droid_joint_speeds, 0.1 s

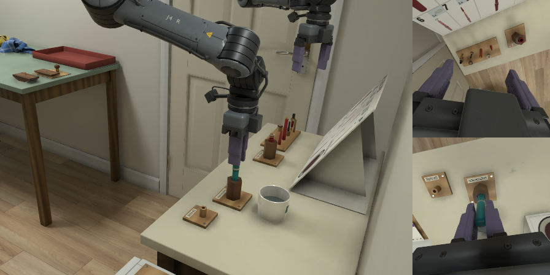R joints 29 24 -62 81 -72 -51 93, 370 -113 118, 0 0 -100, -53 85 0, 19. L joints -40 5 -3 140 8 -100 -2, 205 246 273, 0 0 -100, 0 -100 0, 94. Torso joints 786. Base. Camera 992 -581 518, -78 47 -41, 50 87 6

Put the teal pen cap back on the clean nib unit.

[0.00, 0.00, 0.00, 0.00, 0.00, 0.00, 0.00, 0.68, 0.00, 0.00, 0.00, 0.00, 0.00, 0.00, 0.00, 0.00, 0.000, 0.000, 0.000, 0.00]
